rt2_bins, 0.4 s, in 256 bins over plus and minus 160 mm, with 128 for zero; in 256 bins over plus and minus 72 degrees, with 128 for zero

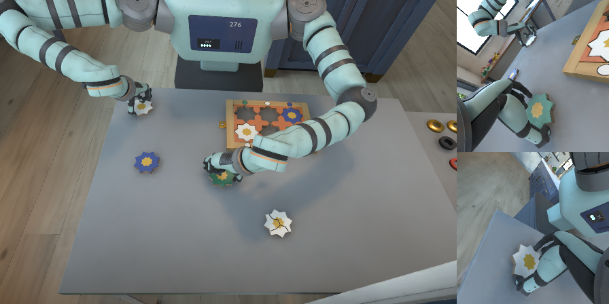R 270 -236 869, 1 0 -100, -87 50 -1, 36, tips 13 4 101, 13 70 99, 6 37 57. L 503 6 872, 0 0 -100, 35 94 0, 42, tips 13 -2 99, 13 -77 100, 5 -37 62. Base. Camera 843 -24 1482, -56 7 -83, 1 100 7

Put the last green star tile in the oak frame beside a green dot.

0 128 128 138 128 128 128 127 129 126 129 128 132 129 128 128 131 128 128 124 128 128 128 152 128 123 123 128 133 122 128 128 128 128 128 128
